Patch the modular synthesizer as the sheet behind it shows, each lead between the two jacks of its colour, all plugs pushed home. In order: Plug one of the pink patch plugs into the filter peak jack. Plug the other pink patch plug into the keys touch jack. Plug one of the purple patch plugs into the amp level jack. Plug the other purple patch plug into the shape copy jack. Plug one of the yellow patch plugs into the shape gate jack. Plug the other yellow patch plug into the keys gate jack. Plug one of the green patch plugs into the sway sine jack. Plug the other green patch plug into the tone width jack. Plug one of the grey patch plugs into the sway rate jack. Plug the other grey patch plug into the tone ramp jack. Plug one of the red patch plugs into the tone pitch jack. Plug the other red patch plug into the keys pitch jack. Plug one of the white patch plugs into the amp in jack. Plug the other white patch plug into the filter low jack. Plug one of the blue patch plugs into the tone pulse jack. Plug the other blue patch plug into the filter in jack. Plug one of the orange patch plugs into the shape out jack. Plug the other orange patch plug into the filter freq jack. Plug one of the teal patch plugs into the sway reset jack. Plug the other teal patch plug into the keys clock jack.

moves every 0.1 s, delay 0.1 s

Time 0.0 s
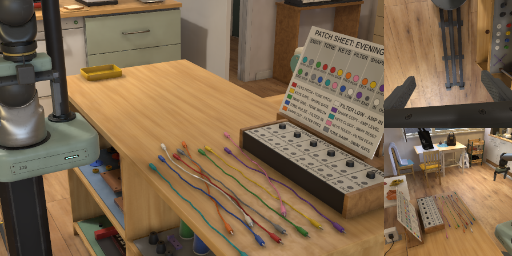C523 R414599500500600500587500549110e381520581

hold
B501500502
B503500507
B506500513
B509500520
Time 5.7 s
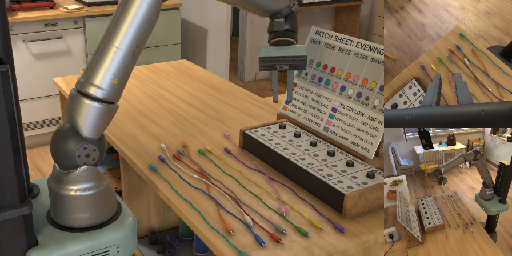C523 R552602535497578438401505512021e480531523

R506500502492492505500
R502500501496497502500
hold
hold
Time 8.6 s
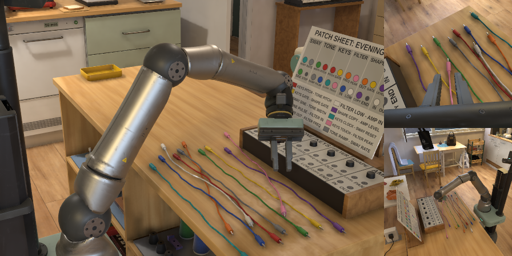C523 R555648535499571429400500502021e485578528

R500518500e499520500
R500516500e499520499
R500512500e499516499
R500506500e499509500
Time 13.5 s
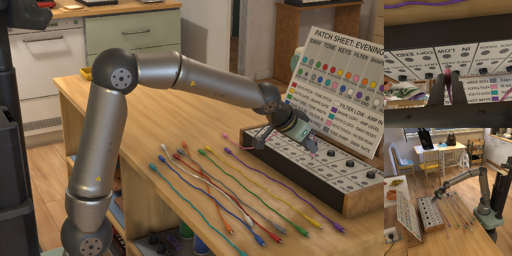C523 R579643558561571534452500588011e462576507

R517504509
R511502506
hold
hold
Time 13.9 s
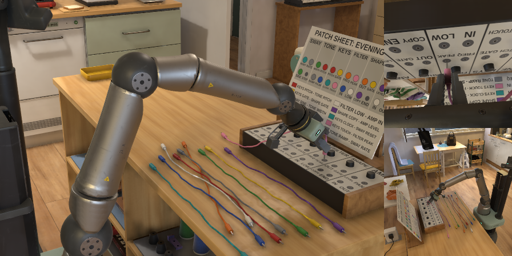C523 R587645563561571534452500588011e470579510

R500500500
hold
hold
hold
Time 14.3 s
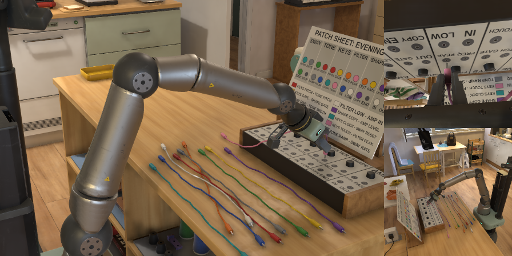C523 R587645563562571534452500588011e470579510

R500503499
R500505499
R500505500
R500505500
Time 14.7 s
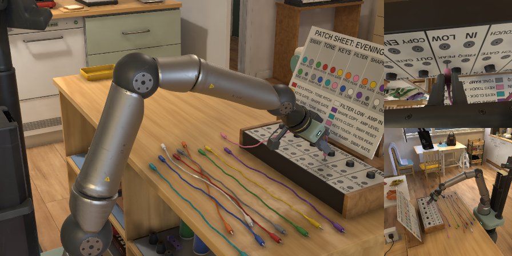C523 R587645563562571534452500588011e471579510

R500506500
R501506500
R501505500
hold
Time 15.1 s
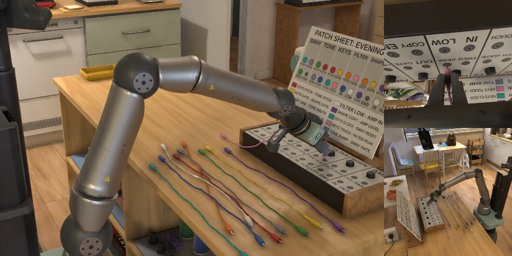C523 R587647563562571534452500588011e471579510

hold
hold
R500507500
R500511500
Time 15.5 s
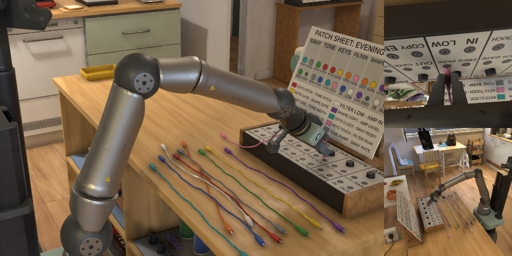C523 R587648563562571534452500588011e471579510

R501514500
R501516500
hold
hold
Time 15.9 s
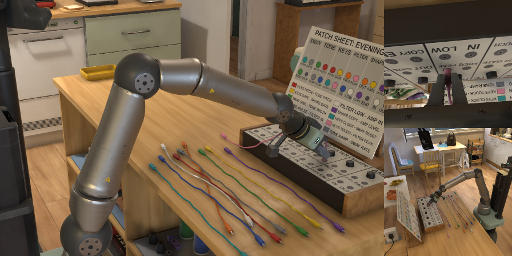C523 R587649563563569535452500588011e471579510

hold
R500507500
R500503500499500503510
R500502499499500502507
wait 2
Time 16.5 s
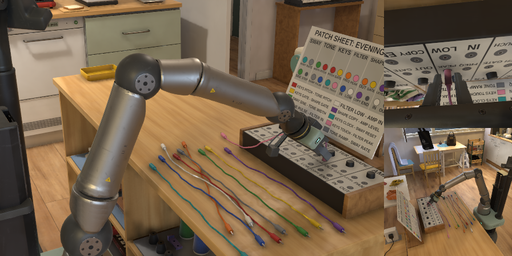C523 R587650563562571534452500588018e472579510

R499499500
R495495498
R490489495
R483480491
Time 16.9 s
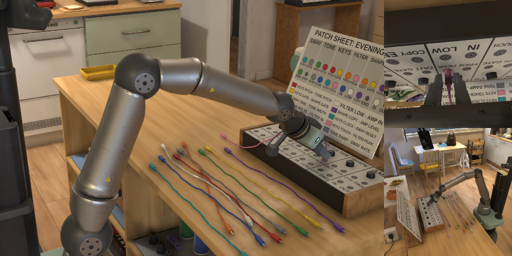C523 R587649562562571534452500588018e471579510

R476472488
R466465490500500501500
R460465496501503503500
R463476511503510509500
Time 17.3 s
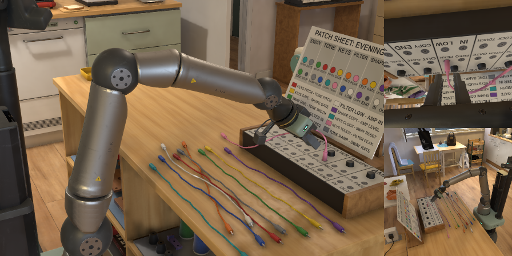C523 R576637558561571534452500588018e458575505

R470492526505517516500
R479503533507521519500
R483507532507523519500
R485510532507523520500
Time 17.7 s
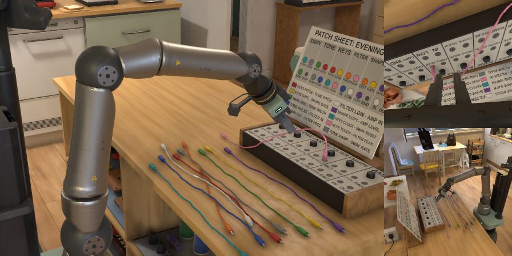C523 R562632567553580527474485595018e453574506

R484510531508523520503
R483510531508523519500
R482510531507523519500
R482511531507522520500
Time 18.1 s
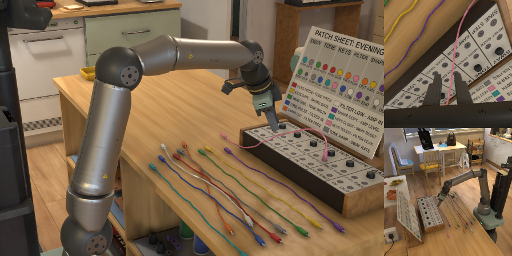C523 R555636580536591520515473595021e462577514

R482511531508522520500
R480510531508523519500
R480510531508523519500
R479510532508522519500
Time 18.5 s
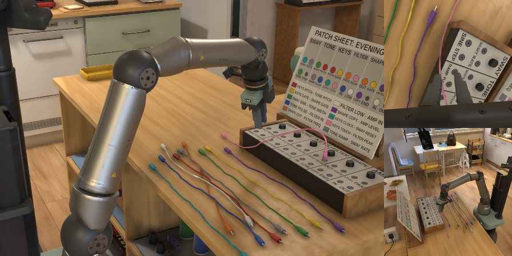C523 R546640594514597522554474580021e469581522

R479511532508522519500
R477512532508522520500
R478514532507522519500
R479520531506518515500
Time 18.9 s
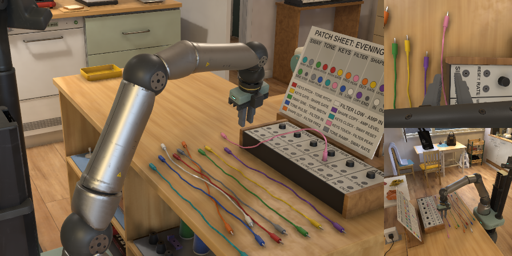C523 R537645608495595531584487553021e474584528

R481525529505513511500
R488524521503508507500
R495518511
R498509503
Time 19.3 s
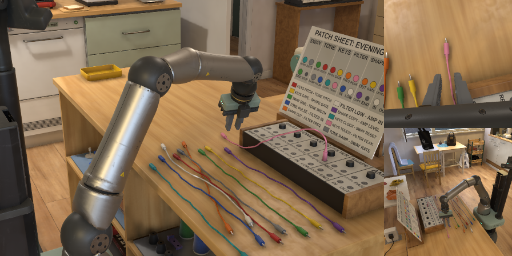C523 R529655620485591539594500534021e475587532

hold
R500500500
hold
hold
R499502503
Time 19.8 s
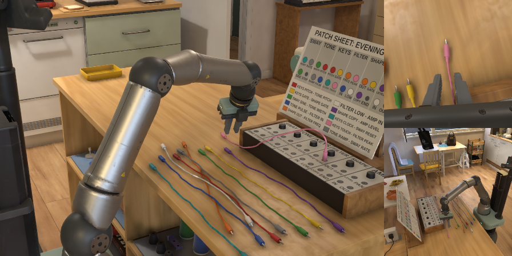C523 R528657621485591540594500533021e476587533

R498504507
R495507514
R493510520
R492513521500501500500
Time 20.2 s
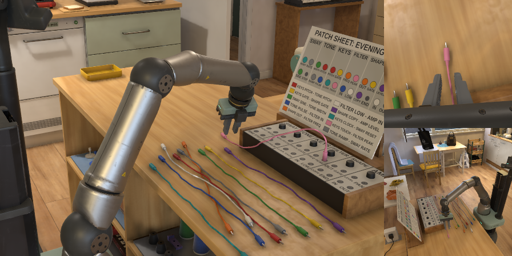C523 R527659624485591540594500534021e476588535

R493514519
R495511514
R497511509
R498509505
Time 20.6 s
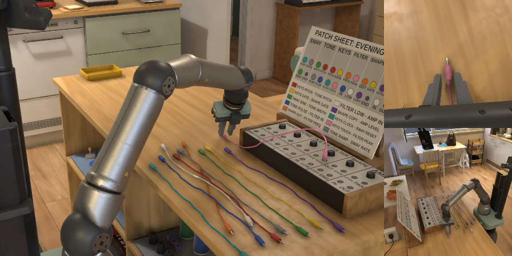C523 R524665632486591540595501533021e477592540

R499507503
R500504501
hold
hold
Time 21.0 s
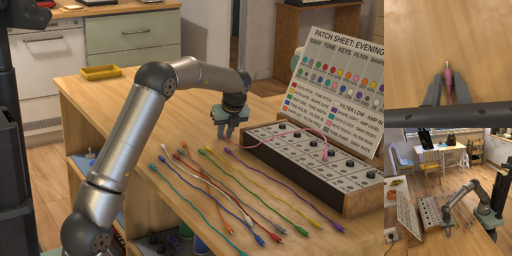C523 R524667634486591540595500533021e477592541

R500502500500500500480
hold
hold
hold
R500498501
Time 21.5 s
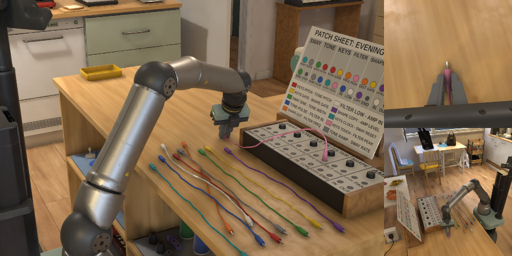C523 R524667634486591540595500533011e477592541

R500490500
R500475499499499499500
R501460498498498497500
R504451495496494492500
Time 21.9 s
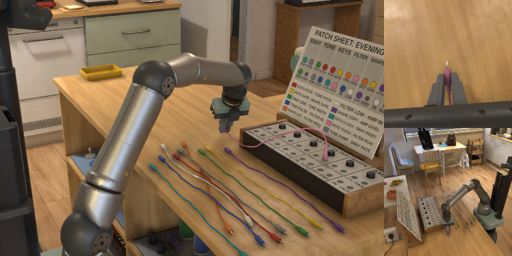C523 R524660633487591539594499534011e476592541

R508448489493489487500
R512452481490486483500
R515458473489485480500
R517464467488484479500
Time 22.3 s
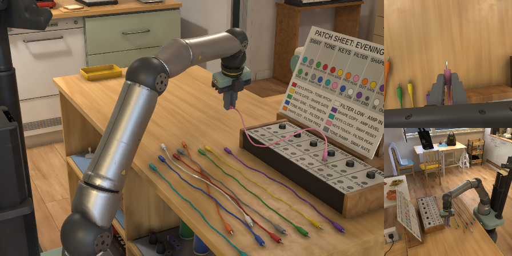C523 R528638627501596528585485550011e473589540

R520472462488484478500
R521478460488484478500
R520480458487483478500
R520482458487483478500
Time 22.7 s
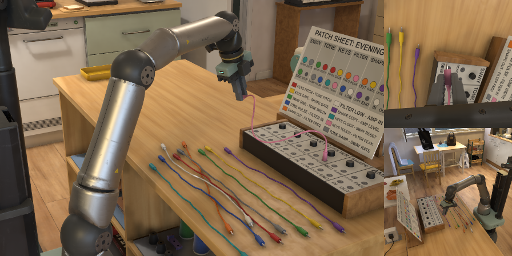C523 R537626610528595514562470573011e466584533

R519482458488484478500
R518482458488484478500
R518482458488483478500
R517484458488483479500
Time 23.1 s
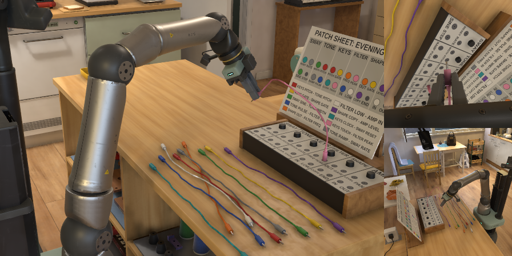C523 R545618592556583509530470590011e456577520

R517488458488484479500
R516498460488484478500
R514513464488484478500
R509526475489486481500
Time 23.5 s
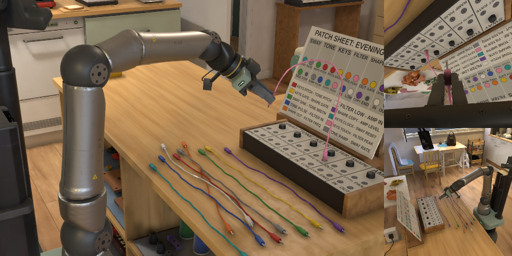C523 R553615574578562513498483598011e445573504

R504534490492489485500
R501537498493490488500
R506540502495492491500
R517544505497496495500
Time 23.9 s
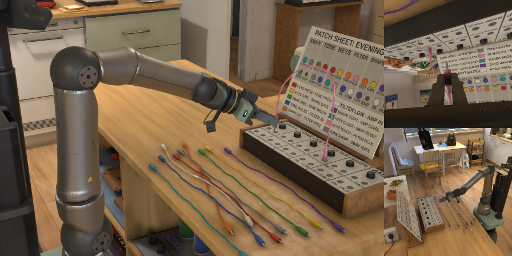C523 R555630569587546520479497598011e441573499

R525537507498498497500
R526521506
R522509505
R518505505
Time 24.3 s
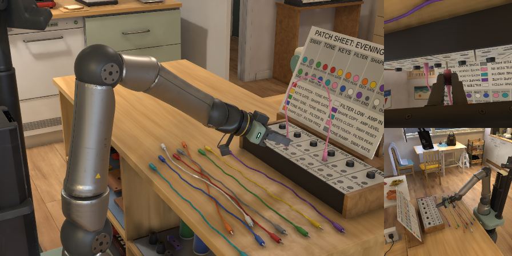C523 R565644572588543522476501597011e451574509

R512503503
hold
hold
hold
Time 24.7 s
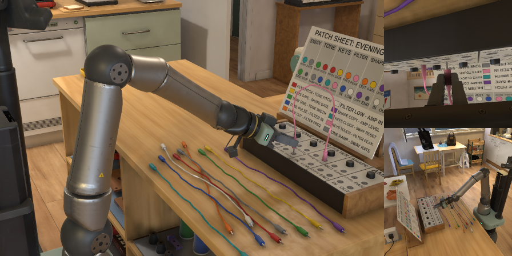C523 R569645573588543522476500597011e455575512

hold
hold
hold
hold
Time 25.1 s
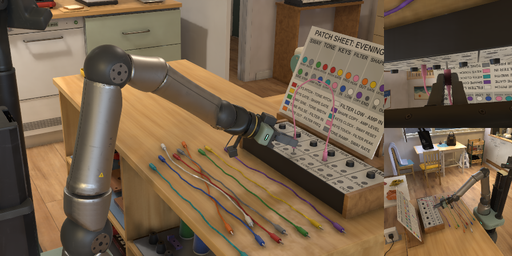C523 R569645573588543522476500597011e455575512

hold
hold
R500502500
R500504500
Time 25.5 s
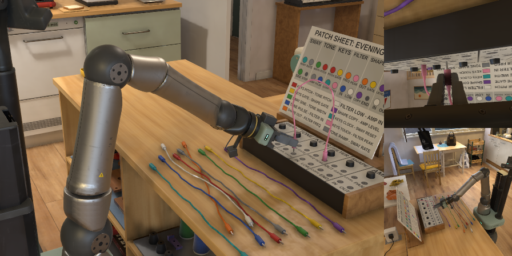C523 R569645573588543522476500597011e455575512

R500505499
R500505499
R500505500
R500506500
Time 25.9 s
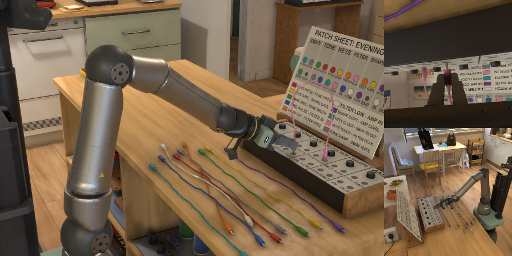C523 R569647573588542522476500597011e456576513

R500505500500500501500
hold
hold
hold
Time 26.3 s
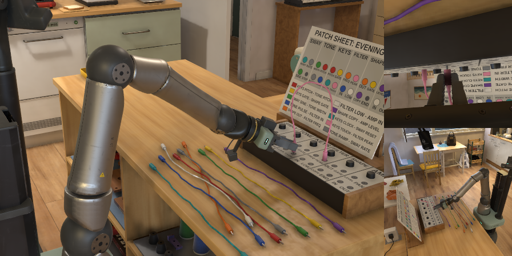C523 R569648573588542522476500597011e456576513

R500506500
R500510500
R500513500
R500515500
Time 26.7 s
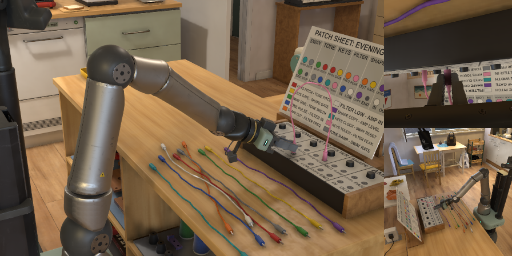C523 R569649573588541522476500597011e457576513

R500513500
hold
hold
R500507500
